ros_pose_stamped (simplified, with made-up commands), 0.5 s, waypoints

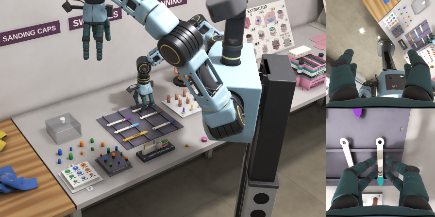R 391 -482 21, 0 0 -100, 65 -76 0, 20, tips 19 -18 131, 19 18 131, -19 19 131, -19 -19 131. L 454 140 624, 0 0 -100, 0 -100 0, 112, tips 19 66 131, 19 -66 131, -19 -66 131, -19 66 131. Base. Camera 187 1280 1168, 5 -84 -55, -100 -8 3
right_pose: {position: {x: 0.3913, y: -0.4821, z: 0.0213}, orientation: {x: -0.938, y: -0.346, z: 0.001, w: 0.000}}
right_gripper: {position: 0.0198}
right_thumb: {thumb_x: 0.0186, thumb_y: -0.0180, thumb_z: 0.1309}
right_index: {index_x: 0.0186, index_y: 0.0180, index_z: 0.1310}
right_middle: {middle_x: -0.0186, middle_y: 0.0190, middle_z: 0.1305}
right_ring: {ring_x: -0.0186, ring_y: -0.0188, ring_z: 0.1306}
left_pose: {position: {x: 0.4539, y: 0.1403, z: 0.6237}, orientation: {x: -1.000, y: 0.000, z: 0.001, w: 0.001}}
left_gripper: {position: 0.1117}
left_thumb: {thumb_x: 0.0186, thumb_y: 0.0661, thumb_z: 0.1311}
left_index: {index_x: 0.0186, index_y: -0.0661, index_z: 0.1310}
left_middle: {middle_x: -0.0186, middle_y: -0.0661, middle_z: 0.1310}
left_ring: {ring_x: -0.0186, ring_y: 0.0661, ring_z: 0.1310}
base: {forward: 0.0000, left: 0.0000, turn_left: 0.000}

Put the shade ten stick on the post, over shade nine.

right_pose: {position: {x: 0.3918, y: -0.4818, z: 0.0147}, orientation: {x: -0.938, y: -0.346, z: 0.001, w: 0.000}}
right_gripper: {position: 0.0050}
right_thumb: {thumb_x: 0.0186, thumb_y: -0.0115, thumb_z: 0.1309}
right_index: {index_x: 0.0186, index_y: 0.0102, index_z: 0.1310}
right_middle: {middle_x: -0.0186, middle_y: 0.0124, middle_z: 0.1305}
right_ring: {ring_x: -0.0186, ring_y: -0.0114, ring_z: 0.1306}
left_pose: {position: {x: 0.4538, y: 0.1401, z: 0.6237}, orientation: {x: -1.000, y: 0.000, z: 0.000, w: 0.000}}
base: {forward: -0.0001, left: 0.0000, turn_left: 0.000}
